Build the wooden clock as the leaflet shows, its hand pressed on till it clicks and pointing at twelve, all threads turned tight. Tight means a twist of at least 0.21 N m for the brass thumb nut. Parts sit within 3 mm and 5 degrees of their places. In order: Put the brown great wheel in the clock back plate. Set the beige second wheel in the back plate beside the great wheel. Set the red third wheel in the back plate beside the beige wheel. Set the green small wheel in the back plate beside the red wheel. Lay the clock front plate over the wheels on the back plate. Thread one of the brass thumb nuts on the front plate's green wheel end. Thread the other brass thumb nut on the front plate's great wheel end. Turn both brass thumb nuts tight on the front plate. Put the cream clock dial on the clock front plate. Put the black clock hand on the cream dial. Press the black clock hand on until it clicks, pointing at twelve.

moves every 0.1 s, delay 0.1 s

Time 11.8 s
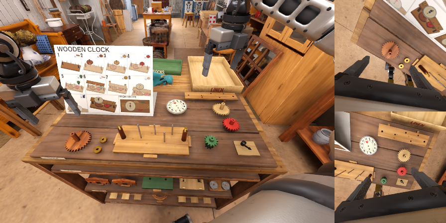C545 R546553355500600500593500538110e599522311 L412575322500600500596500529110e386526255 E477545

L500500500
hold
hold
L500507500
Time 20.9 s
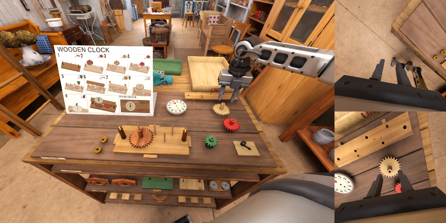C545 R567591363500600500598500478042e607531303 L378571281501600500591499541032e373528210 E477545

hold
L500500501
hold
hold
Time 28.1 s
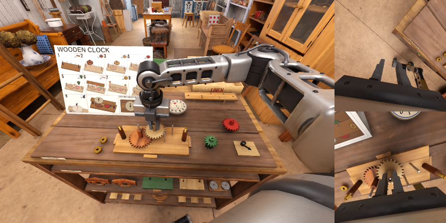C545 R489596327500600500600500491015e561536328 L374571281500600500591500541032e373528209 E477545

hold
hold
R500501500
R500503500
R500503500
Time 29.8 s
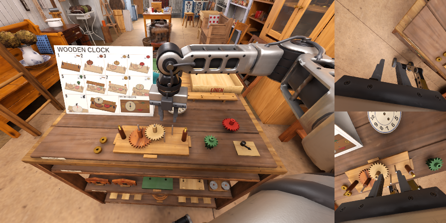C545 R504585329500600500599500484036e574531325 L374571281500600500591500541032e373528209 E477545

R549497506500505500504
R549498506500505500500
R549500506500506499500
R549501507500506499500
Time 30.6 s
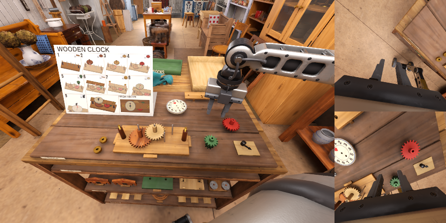C545 R548585334499600500595501468040e610530300 L374571281501600500591500541032e373527209 E477545

R546508507500505500500
R536510505500504500500
R524510503500503499500
R511506502
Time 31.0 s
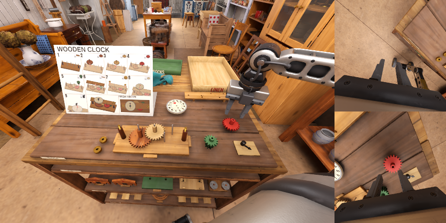C545 R566589336500600500593500462043e618529287 L374571281500600500591500542032e373527209 E477545

R503502500
hold
R500500500
R500501500500502500500
R500505501500508500500
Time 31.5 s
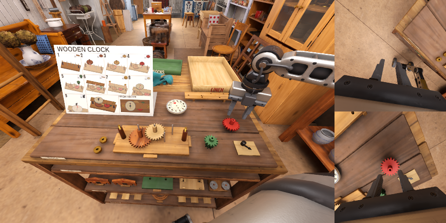C545 R568590337500600500592500461043e618529285 L374571281500600500591500542032e373527209 E477545

R501510501500514500500
R501513501500516500500
R501514501500515500500
R500515501500510501500
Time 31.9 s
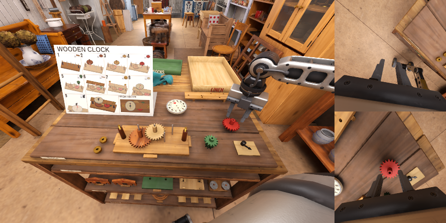C545 R568594337500600500582500443043e618530286 L374571281500600500591500541032e373527209 E477545

R500516500
R500512500
R500507500
R500503500
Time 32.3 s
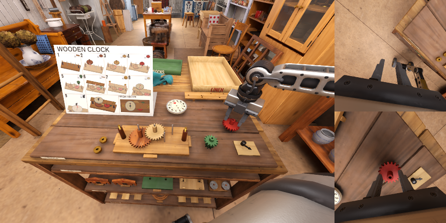C545 R568600337500600500579500438043e618530287 L374571281500600500591500541032e373527209 E477545

hold
hold
R500500500500500500460
R500500500500500500460
R500500500500500500460
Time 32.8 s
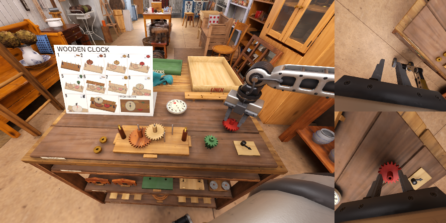C545 R568601337500600500579500438041e618530287 L374571281500600500591500541032e373527209 E477545

hold
hold
hold
R497493499
R491481498
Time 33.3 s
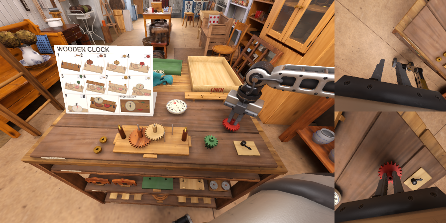C545 R568601337500600500579500438015e618530287 L374571281500600500591500541032e373527209 E477545

R481473495
R467472490
R457474488
R454476488e481497530 Le501500500
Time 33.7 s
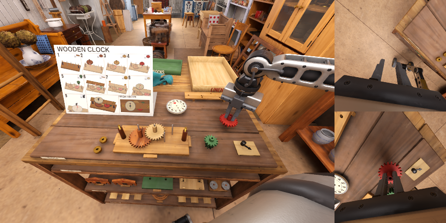C545 R560590335500600500579500438015e616530290 L374571281500600500591500542032e373527209 E477545

R453477487e477495533
R453479487e473495534
R452481487e468494534 Le501499500
R451482487
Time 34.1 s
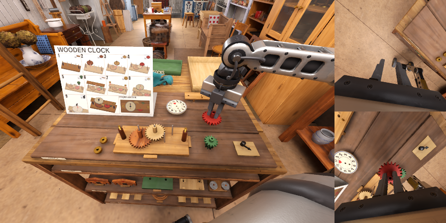C545 R539581329500600500579500438015e606529304 L374571281500600500591500541032e373527209 E477545

R451484486
R450486486
R450492486
R450499486e450493522
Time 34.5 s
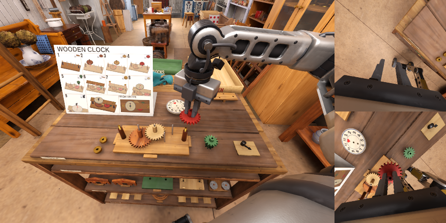C545 R517573323500600500579500438015e588526319 L374571281500600500591500541032e373526209 E477545

R459507488e458499516
R474515493e474505509 Le500500500
R488517497
R496509499
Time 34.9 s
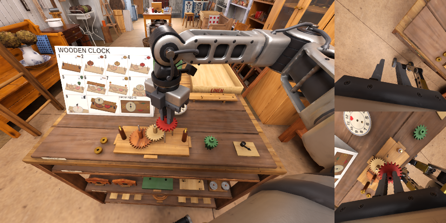C544 R499577318500600500579500439015e571526326 L374572281500600500591500541032e373527209 E477545

R499501500
hold
hold
R500504500
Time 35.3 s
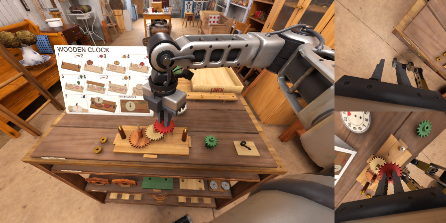C545 R498578318500600500579500438015e570526327 L374571281500600500591500541032e373527209 E477545

R500507500
R500509500500500499500
R500510500
R500514500
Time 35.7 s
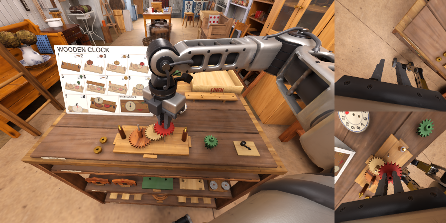C545 R498581318500600500579500438015e570528327 L374571281500600500591500541032e373527209 E477545

R500517500
R500520500
R500520500
R500515500
